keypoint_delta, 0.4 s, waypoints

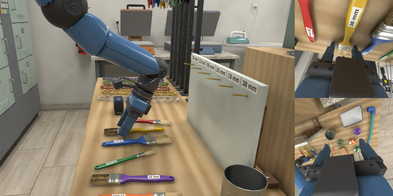R 218 37 244, 0 100 0, 2 0 -100, 94. L -76 348 707, -47 88 -7, 15 0 -99, 56. Base. Camera 1166, 0 32 95, 100 -1 0

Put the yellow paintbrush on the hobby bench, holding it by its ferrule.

R500500500 L500462500 B500500500
